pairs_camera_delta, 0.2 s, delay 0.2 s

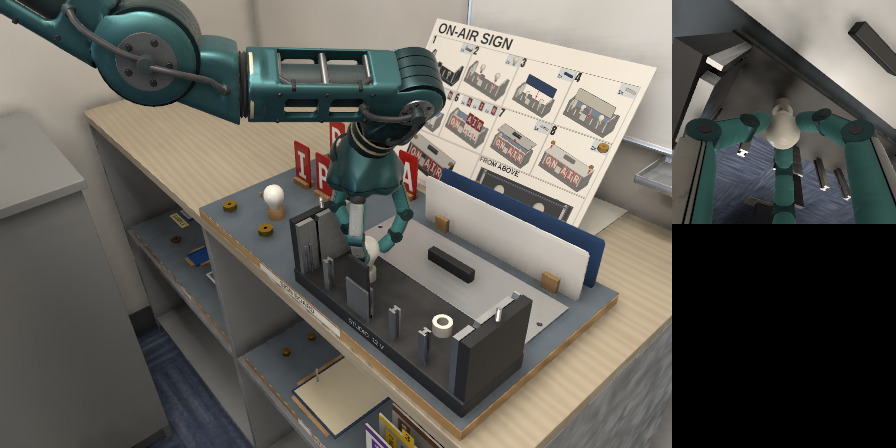R 43 29 752, 5 86 50, 69 33 -64, 29, tips 0 -24 151, 19 11 151, -20 11 151. Base. Camera 555, -6 -82 -57

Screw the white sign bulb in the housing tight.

position x=+0 y=+0 z=+0 rotation rx=+3.6 ry=+42.2 rz=+29.0 grip=-15 thumb thumb_x=+0 thumb_y=+12 thumb_z=-5 index index_x=-15 index_y=-9 index_z=-7 middle middle_x=+16 middle_y=-9 middle_z=-8
